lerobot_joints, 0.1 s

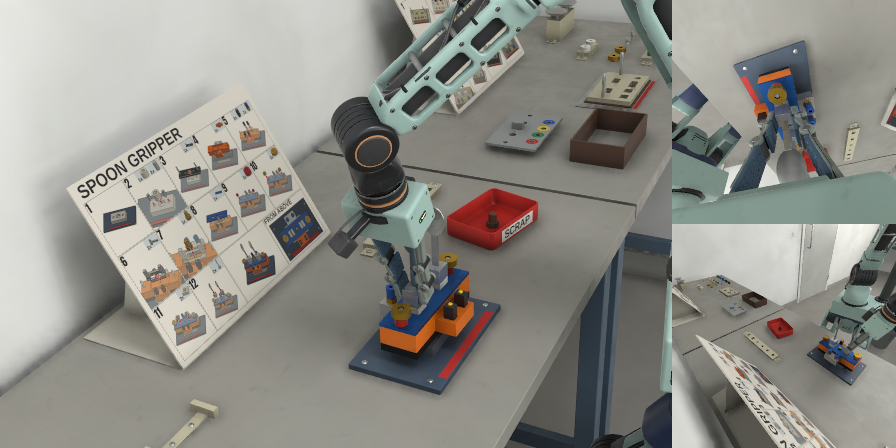R joints -30 24 -6 108 -15 62 136, 427 99 114, -7 -34 -94, 98 -22 0, 23. Torso joints 293. Base. Camera 122 1139 814, 32 -82 -48, -94 -32 -8
{"j1.pos": -30.1, "j2.pos": 23.9, "j3.pos": -6.4, "j4.pos": 107.8, "j5.pos": -15.4, "j6.pos": 61.6, "j7.pos": 135.5, "grip.pos": 17, "t1.pos": 293.3, "forward.pos": 0.0, "left.pos": 0.0, "turn_left.pos": 0.0}

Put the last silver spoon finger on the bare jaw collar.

{"j1.pos": -30.1, "j2.pos": 24.3, "j3.pos": -6.4, "j4.pos": 108.0, "j5.pos": -15.4, "j6.pos": 61.0, "j7.pos": 135.6, "grip.pos": 10, "t1.pos": 293.3, "forward.pos": -0.1, "left.pos": 0.1, "turn_left.pos": 0.0}
